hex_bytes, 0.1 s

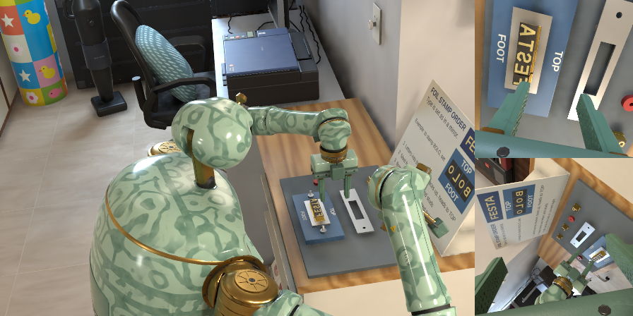R 264 774 987, 30 66 69, -56 71 -44, 110. L 157 994 1324, 0 100 0, 99 0 11, 53. Camera 1096, -5 54 84, 100 10 0

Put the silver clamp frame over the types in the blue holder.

80080080080080080000084D8D8863800800800773
